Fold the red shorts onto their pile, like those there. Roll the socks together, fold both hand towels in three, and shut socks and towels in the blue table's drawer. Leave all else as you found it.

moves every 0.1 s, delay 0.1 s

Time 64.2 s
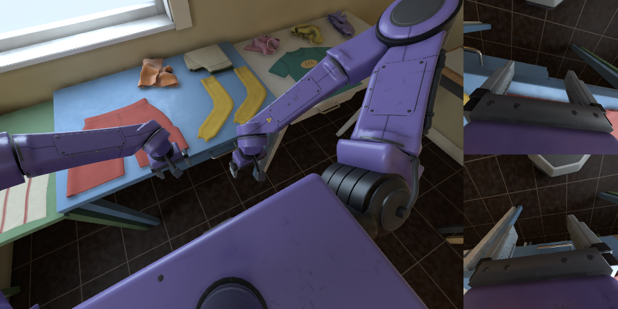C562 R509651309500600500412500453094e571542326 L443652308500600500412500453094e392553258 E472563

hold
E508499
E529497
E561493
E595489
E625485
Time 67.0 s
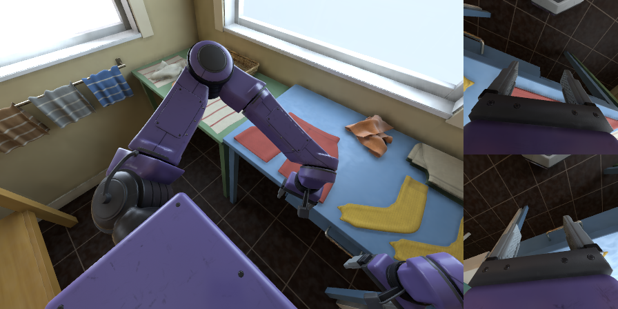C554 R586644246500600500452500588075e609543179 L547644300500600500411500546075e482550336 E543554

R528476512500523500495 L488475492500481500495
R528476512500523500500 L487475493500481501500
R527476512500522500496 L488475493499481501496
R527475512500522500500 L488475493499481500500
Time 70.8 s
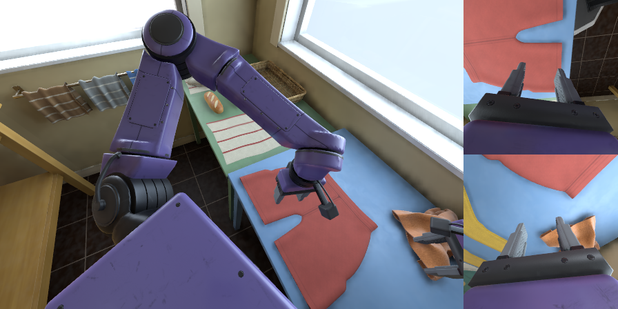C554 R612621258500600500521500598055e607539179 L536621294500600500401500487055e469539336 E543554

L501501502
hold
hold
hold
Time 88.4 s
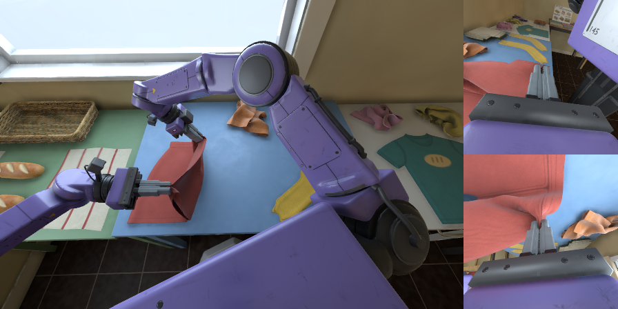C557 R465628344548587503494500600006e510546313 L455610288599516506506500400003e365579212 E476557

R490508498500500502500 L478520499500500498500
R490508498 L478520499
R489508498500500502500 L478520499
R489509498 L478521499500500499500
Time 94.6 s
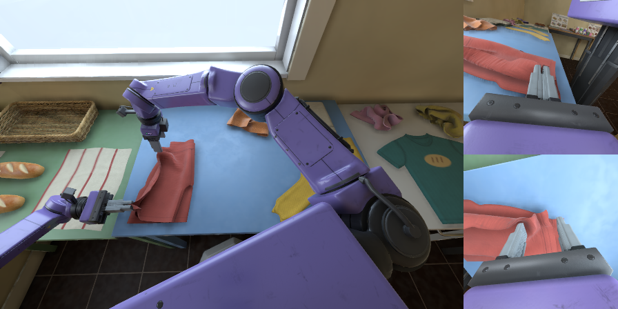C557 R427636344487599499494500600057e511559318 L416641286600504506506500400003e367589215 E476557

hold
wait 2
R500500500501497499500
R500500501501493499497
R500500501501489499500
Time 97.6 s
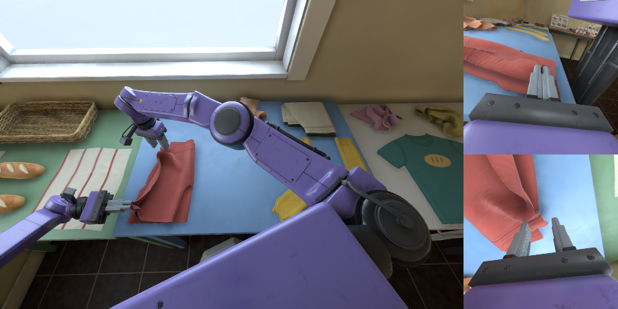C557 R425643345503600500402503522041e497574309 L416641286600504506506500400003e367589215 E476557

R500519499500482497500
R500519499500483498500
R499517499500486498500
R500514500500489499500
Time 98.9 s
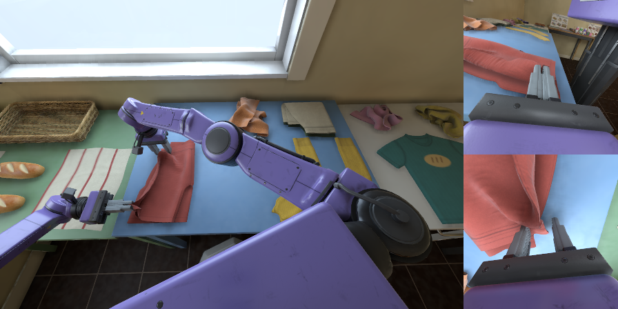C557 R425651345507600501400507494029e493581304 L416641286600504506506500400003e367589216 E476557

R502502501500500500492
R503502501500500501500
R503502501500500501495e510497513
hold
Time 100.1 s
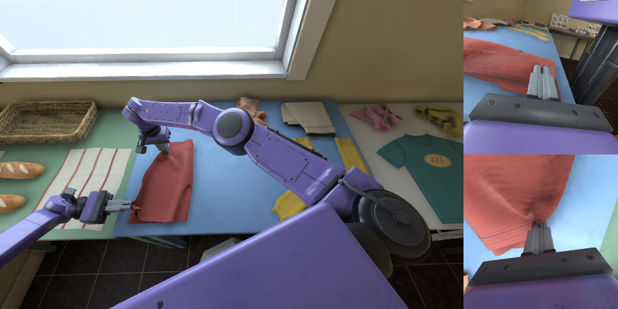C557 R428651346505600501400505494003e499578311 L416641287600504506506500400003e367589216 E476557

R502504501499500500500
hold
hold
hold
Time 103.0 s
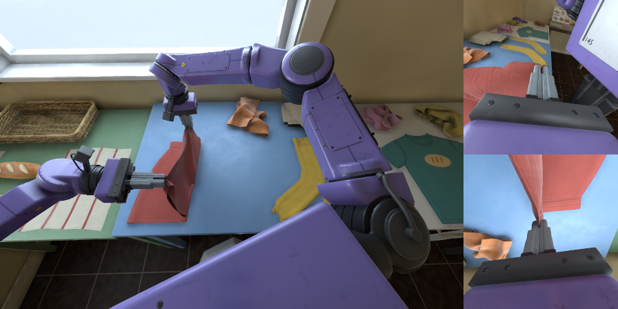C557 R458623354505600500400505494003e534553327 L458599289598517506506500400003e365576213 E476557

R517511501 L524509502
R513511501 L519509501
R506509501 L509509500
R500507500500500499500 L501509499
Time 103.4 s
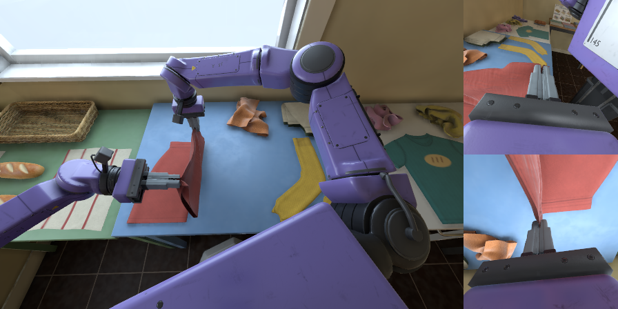C557 R463627354505600500400505494003e538554328 L465602290598517506506500400003e366577217 E476557

R494508500 L492512499500500499500
R491509499501500498500 L486514499
R488511500 L482517498
R486512500501500498500 L481519498500500499500
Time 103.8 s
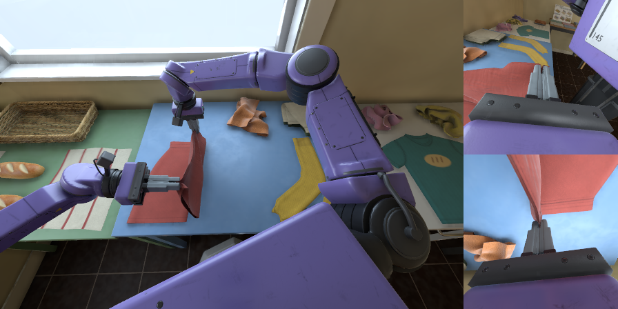C557 R461630354507600501400507494003e534555327 L461606290598517506506500400003e366578216 E476557

R485513500500500498500 L480521498500500498500
R485514499500500498500 L480521498
R485514499500500498500 L479522498500501498500
R485514500500500498500 L479522498
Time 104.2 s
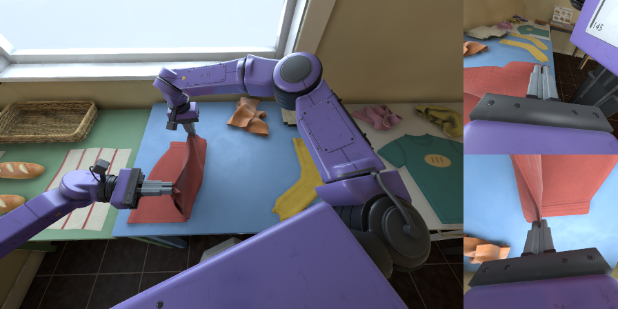C557 R456634354509600500401509494003e528559326 L455613289599515506506500400003e366580213 E476557

R486514500500500498500 L479522498500500499500
R485514500501500498500 L479521498500500499500
R485514499501500498500 L480521498500500498500
R485514499501500498500 L479521498
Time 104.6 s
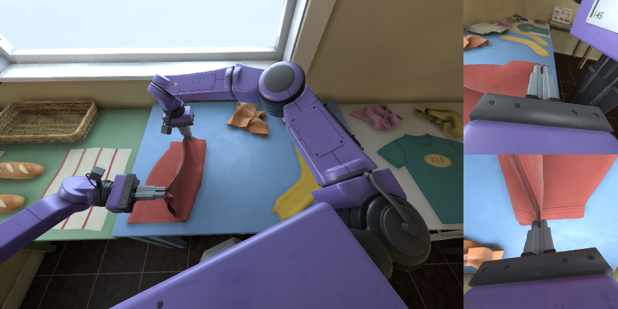C557 R451638354511599501401511494003e521562324 L448620288599513506506500400003e366582212 E476557

R485514500500500498500 L479521498500500498500
R485514500500500497500 L479521498
R485513500 L480522498500500498500
R485514499500500498500 L480521499
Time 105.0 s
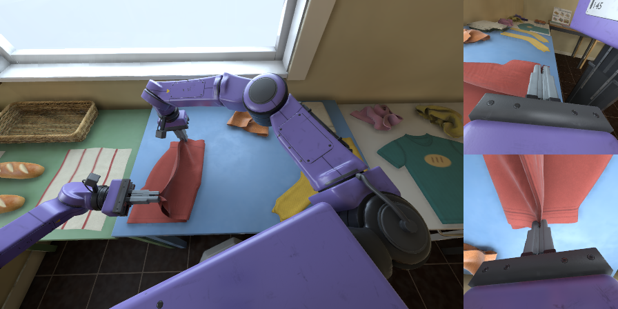C557 R447642354514599501401514495003e515566322 L442626288599511506506500400003e366583212 E476557

R487513500501500498500 L481520499
R488512500 L483518499500500499500
R490509500501499498500 L486515499
R492507500 L489512498
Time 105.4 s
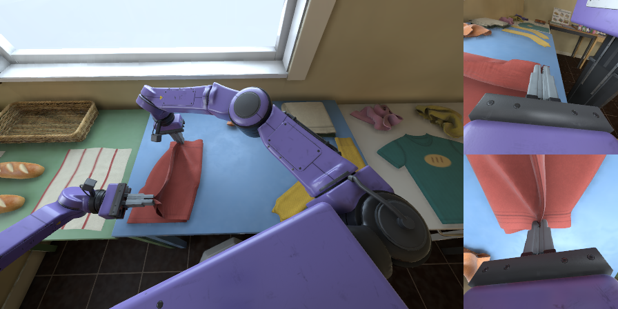C557 R442647354516599501401516495003e506572317 L436633288599509506506500400003e366586213 E476557

R495504499 L493507499
hold
hold
hold
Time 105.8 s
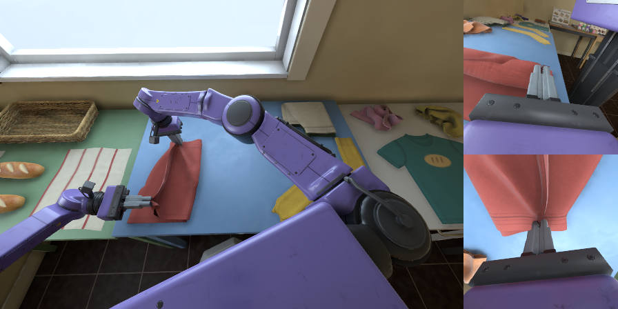C557 R441648354517599502402517494003e504574315 L434634287599509506506500400003e366586213 E476557

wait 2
R499501501 L497502500500500499500
R498502501 L494504499
R496503500 L489507499500500498500
R495504499 L486509498
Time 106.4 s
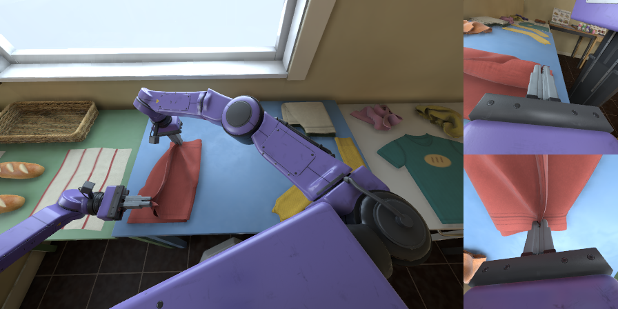C557 R441648354517599501402517494003e503575314 L433635287599509506506500400003e366587213 E476557

R494504499 L483510498501500498500
R494504499 L483511498501500498500
R494503500 L485509498
R495503500 L489508498500501499500
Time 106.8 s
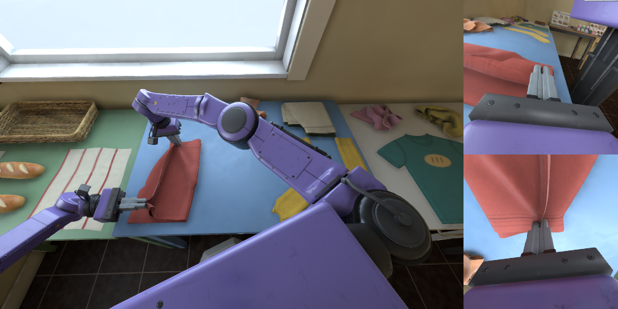C557 R439649354517599501402517494003e500577311 L428638287600506506506500400003e367588214 E476557

L493505499
hold
hold
hold
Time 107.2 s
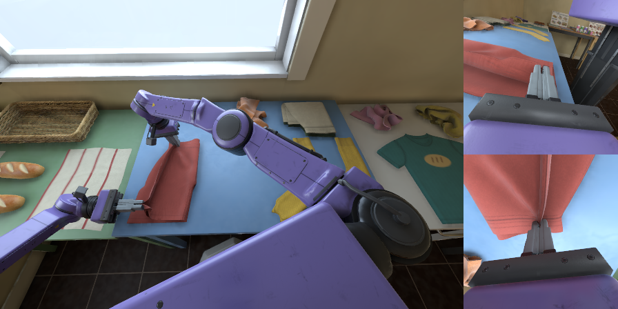C557 R438650354517599501402517494003e498579310 L425640286600506505506500400003e367588215 E476557

hold
R499499500500500500513 L499500499500500499516
R498498500500500501530 L498500499500500499537
R498497499500500502500 L497500498
R498497499499500502518 L497500498500500500524
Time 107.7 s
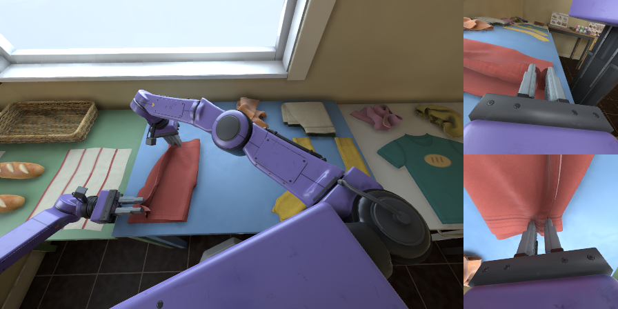C557 R438650354517599501402517494032e498579310 L425640286600505505506500400036e367589215 E476557

R499496499499500502500
R499495500499501502500 L497500499
R499491499500501504500 L492498498500500502500
R499486499500500506500 L484495498500500504500
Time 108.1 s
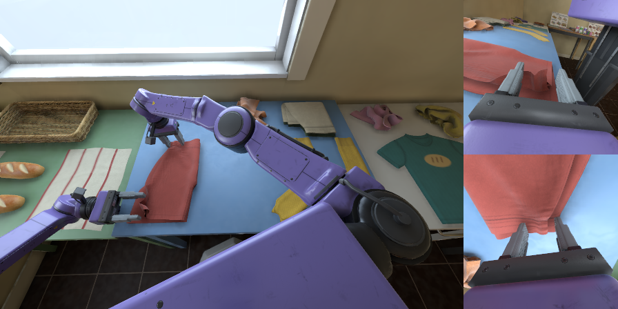C557 R437648353514599501401514494050e500576312 L424640286600505505506500400060e367588214 E476557

R500478498500500509500 L475490497500500507500
R500471498499500511500 L469486496500500509500
R502468497499504510500 L470483496501500512500
R503469497499508509503 L474481495503502514500
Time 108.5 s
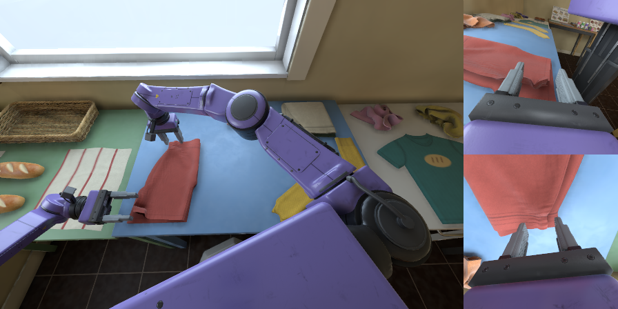C557 R437643353507600501400507494050e507570317 L418638285599511506506500400060e366586211 E476557

R506471497499513506500 L480480495505503517500
R507473498499516505500 L484479495507504518500
R509475498499518503500 L487479495508505519500
R510477498499519503500 L489479495509505519500
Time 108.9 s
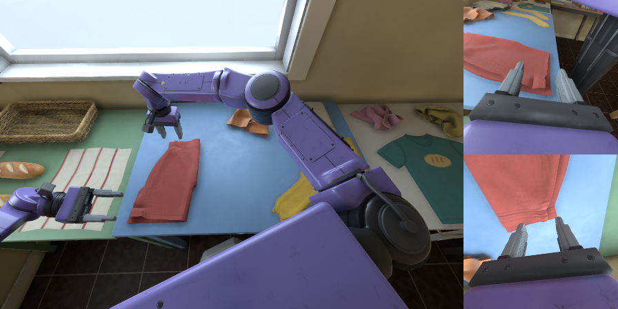C557 R438634352498600500400498506053e516564322 L410632283596528504503505400060e366580206 E476557

R512479498499519502500 L490479495509506519500
R513481498499519502500 L490478496509505519500
R514483498499518502500 L491477496508505520500
R515486499499518503503 L493477496508505519500
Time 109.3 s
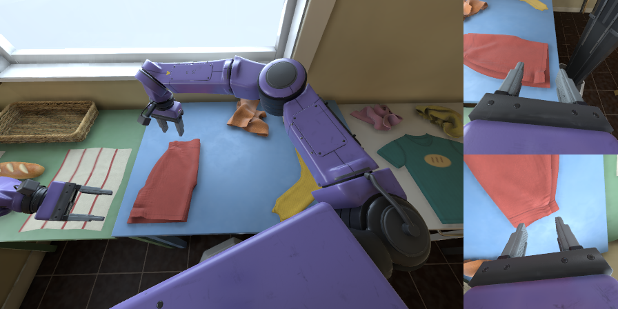C557 R441627352495600500404495526053e522559325 L407625282588547503495515401060e366576200 E476557

R515489499499517503500 L494477496508505518500
R515492499499516502500 L496479496507505517500
R512495500499513502500 L497483497506504514500
R510497500499510501500 L498487498505503511500
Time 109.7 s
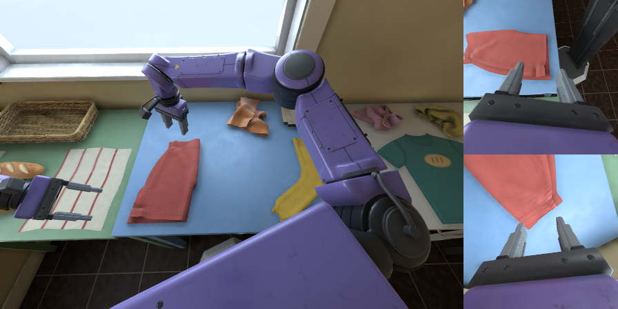C557 R447622351492600500412493546056e531556327 L404617280576565504485522404060e366573195 E476557

L498492499
R503500500499503500500
R501500500
hold
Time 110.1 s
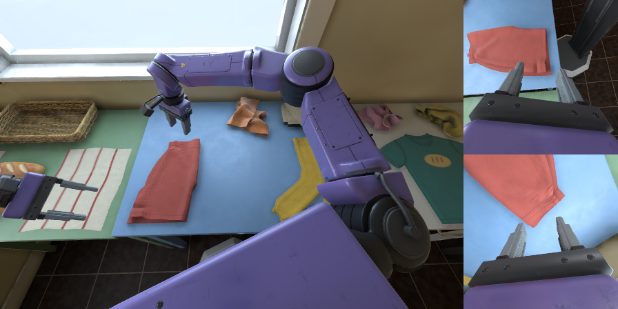C557 R448622351491600500415492552056e533556327 L404614280571571505482524405060e367573194 E476557

hold
R500501500500503500500
R499502501499506500497
R497504502499511499500
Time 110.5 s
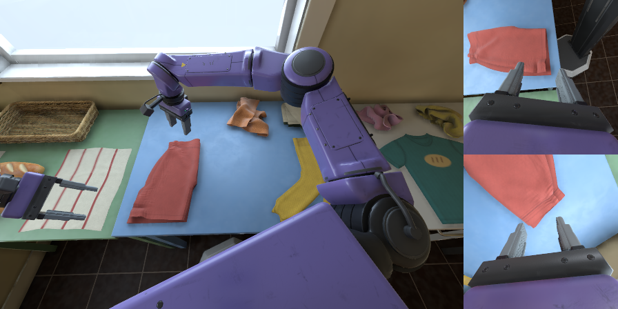C557 R448622351491600500416493554053e533556327 L404614280571571504482524405060e367573194 E476557

R495506503498514499500
R494508503497518498500
R494510502497520498500
R494512502497522498500
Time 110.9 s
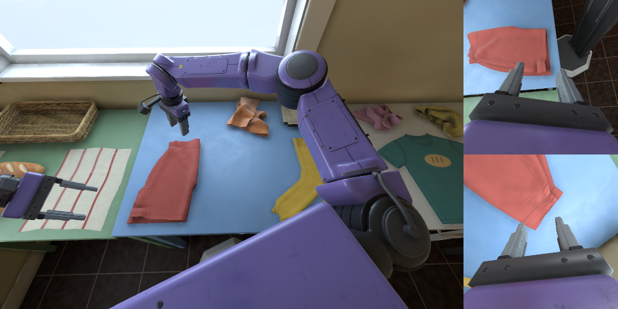C557 R447624352492600498425495566053e531557327 L404614280571571504482524405060e367573194 E476557

R494515502497522498497
R494517502496522498500
R495518502496522498500
R495519502496523498500
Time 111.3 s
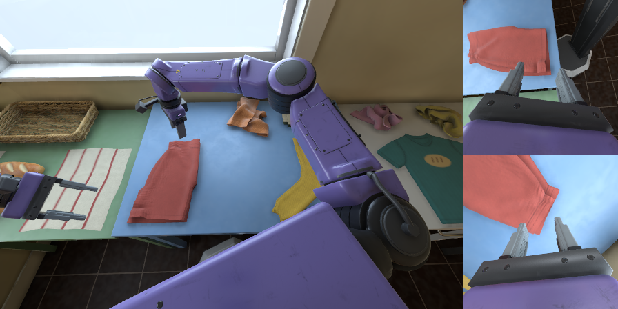C557 R445629353494600496443500582050e527560326 L404614280571571504482524405060e367573194 E476557

R495519502497523498497
R495520501497522498500
R495521501497522498500
R495522501497521498500
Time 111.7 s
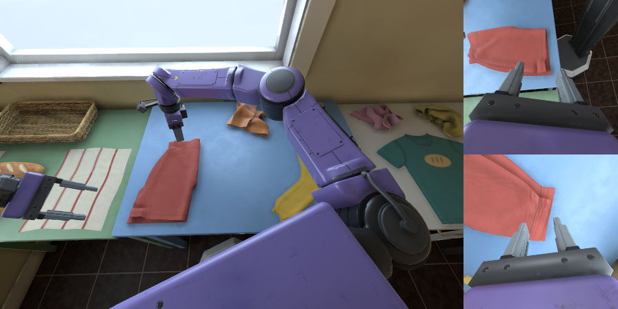C557 R444635353495600493466505594047e523564326 L404614280571571504482524405060e367573194 E476557

R496523501497520498500
R497523500498517496500
R498523500498513495500
R498520499499509495500
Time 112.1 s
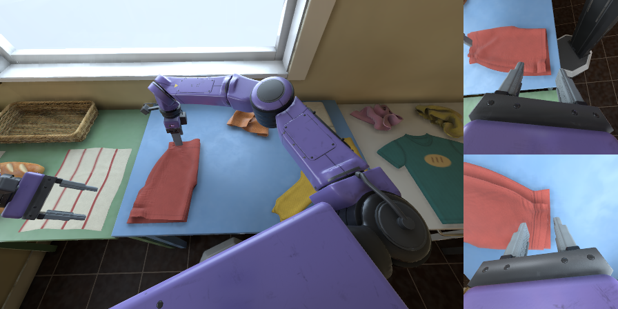C557 R442643353498600491488509599047e518571324 L404614280571571504482524405060e367572194 E476557

R499516500499506496500
R499510500
R500505500
hold
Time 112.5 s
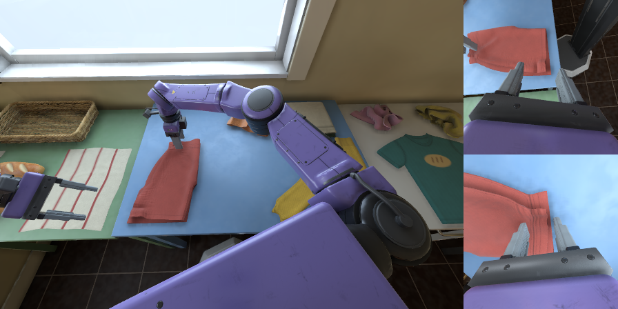C557 R442647354501599490494510599047e514573322 L404614280571571504482524405060e367573194 E476557

hold
hold
R500502500
R500505500
R501507500
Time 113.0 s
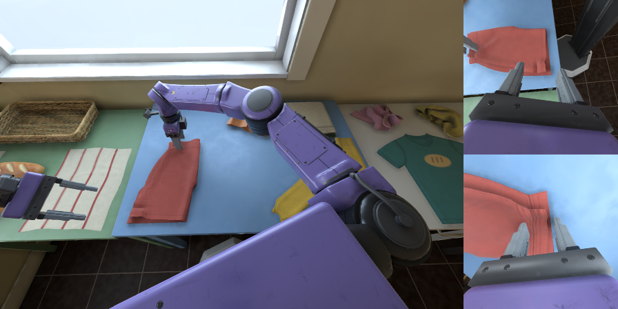C557 R442648353501599490494510599047e514574322 L404614280571571504482524405060e367573194 E476557

R501508500
R501508500
R501507500
R501507499
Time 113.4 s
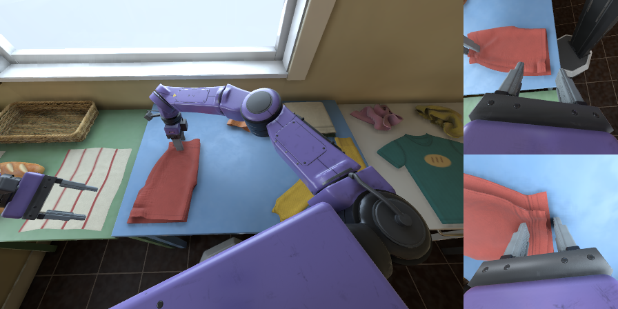C557 R442651353501599490494510599047e514575322 L404614280571571504482524405060e367573194 E476557

R501507499
hold
hold
hold
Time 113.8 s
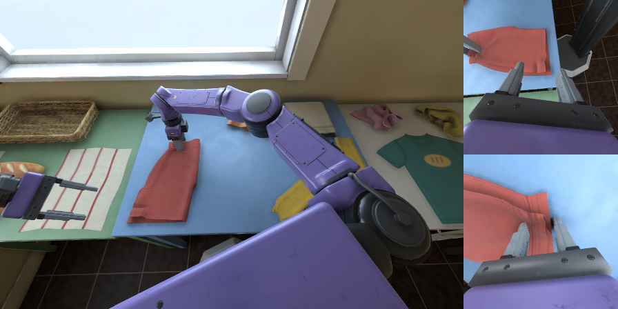C557 R442652354500600490494510599047e514576322 L404614280571571505482525405060e366573194 E476557

hold
R501504499499500500493
R501503498498500500488
R501503497
R501503497498500500492
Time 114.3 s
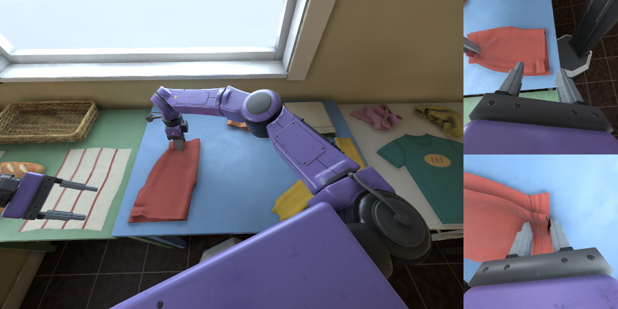C557 R442652353500599489494511599035e514576322 L404614280571571505482525405060e366573194 E476557

R500503496
R500503496498500499494 L500500500
R500503495
R501504495498500499493
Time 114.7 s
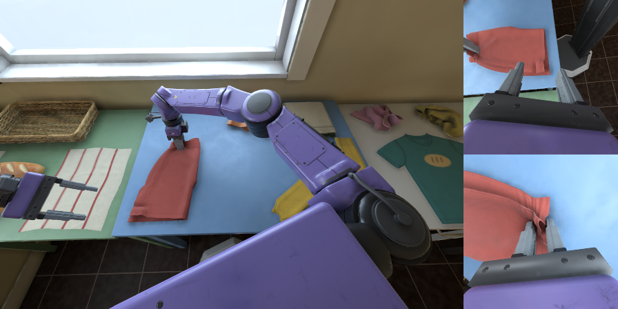C557 R442651352501599488494513599023e514576322 L404614280571571505482524405060e366573194 E476557

R501504495
R501504496499500500493
R500504496498500500500
R500504496498500500493
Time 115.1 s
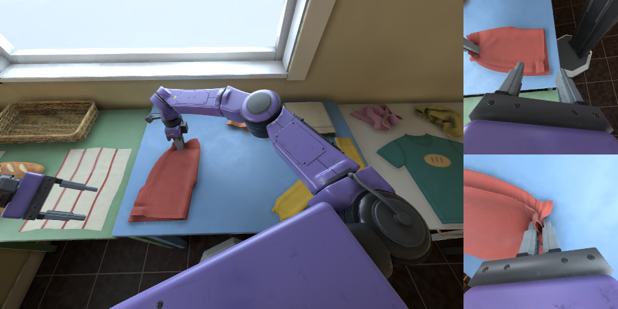C557 R442651351501599486494514599013e514576323 L404614280571571505482525405060e366573194 E476557

R501504495498500500493
R501505495498500500494
R501505495498500500494
R501506496
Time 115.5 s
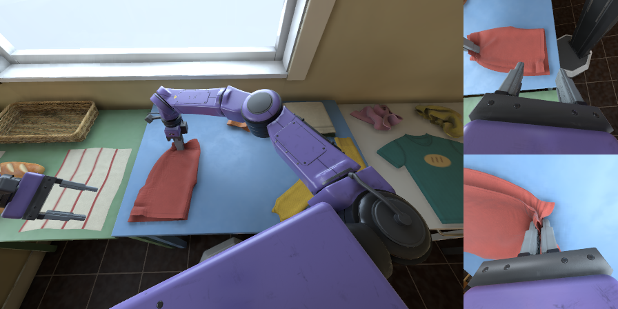C557 R442651350501599484494516599008e515576323 L404614280571571505482525405060e366573194 E476557

hold
hold
hold
hold
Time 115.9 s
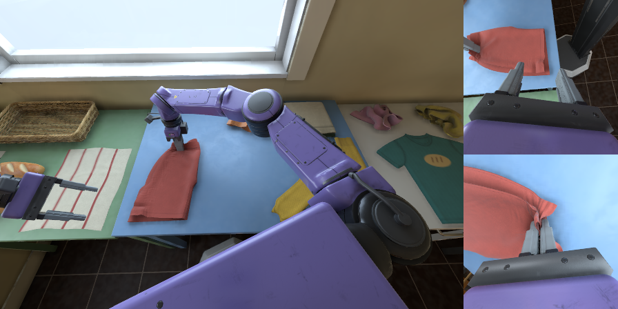C557 R442651349501599483494517598007e515576323 L404614280571571505482525405060e366573194 E476557

R500502499501500500500
R500496498502500500500
R500487497504500500500
R501477495506500500500
R501467494507500500500
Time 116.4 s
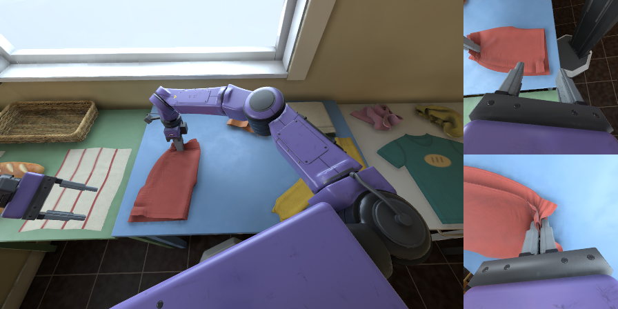C557 R443649348501599486494514599007e517572323 L404614280571571504482524405060e367572193 E476557

R501462493508500500500
R501460491507500500500
R501460489507500501500
R502460487506500500500
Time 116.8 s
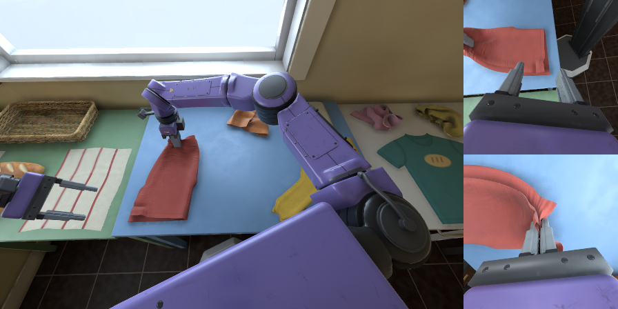C557 R443637346501600494494506600007e521563325 L404614280571571504482524405060e367573194 E476557

R502461485505500500500
R503461483504500500500
R503462482504500500500
R504462481504500500500
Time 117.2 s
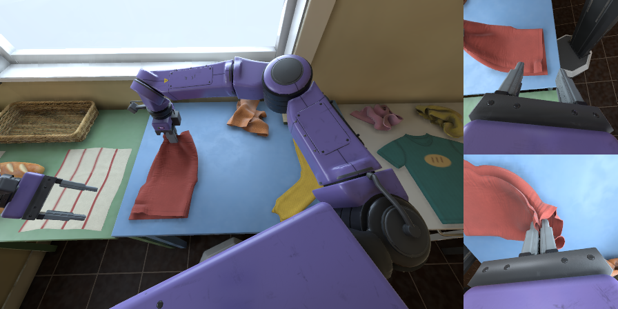C557 R443625341500600500494500600007e525555324 L404614280571571504482524405060e367573194 E476557

R504462481504500500500
R505462481504500500500
R505462483504500500500
R505462485504500500500
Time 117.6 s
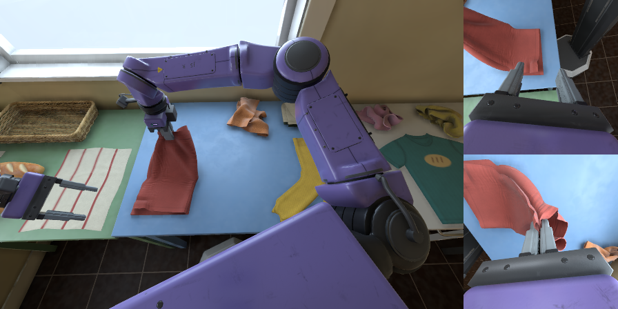C557 R445613335500600505494495600007e528547323 L404614280571571504482524405060e367573194 E476557

R505461487504500500500
R506461488504500500500
R507461489504500500500
R509461490503500500500
